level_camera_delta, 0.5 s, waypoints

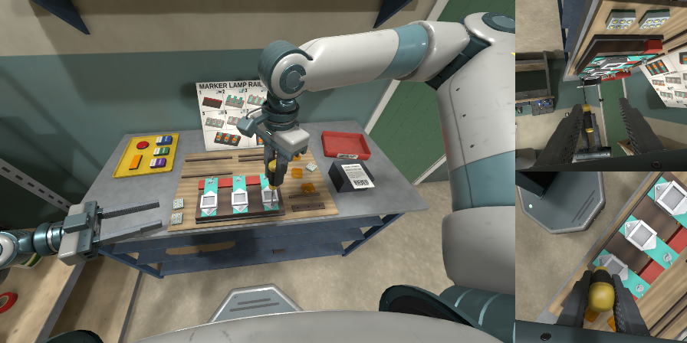R 45 360 295, 1 100 -2, -58 3 81, 29. L -271 419 215, 86 26 43, -45 0 90, 54. Base. Camera 574, 0 75 66, 100 0 0

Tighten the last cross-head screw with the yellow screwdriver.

R504504501500641500492 L500500501501500500500 B500500500
